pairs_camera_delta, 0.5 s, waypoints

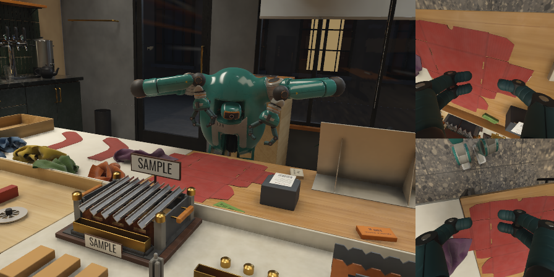R -20 -57 1698, 11 98 19, 88 -1 -47, 39, tips 0 -29 129, 12 28 130, -12 28 130. L 229 17 1509, -39 91 13, 87 41 -28, 40, tips 0 29 129, 12 -28 131, -12 -28 131. Base. Camera 530, 4 -96 -26

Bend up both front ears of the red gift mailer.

R: position x=+0 y=-1 z=-1 grip=+1 thumb thumb_x=+0 thumb_y=+0 thumb_z=+0 index index_x=+0 index_y=+0 index_z=+0 middle middle_x=+0 middle_y=+0 middle_z=+0 | L: position x=+38 y=-24 z=+44 rotation rx=+9.3 ry=+10.4 rz=-9.1 thumb thumb_x=+0 thumb_y=+0 thumb_z=+0 index index_x=+0 index_y=+0 index_z=+0 middle middle_x=+0 middle_y=+0 middle_z=+0 | base forward=+0 left=+0 turn_left=+0.0
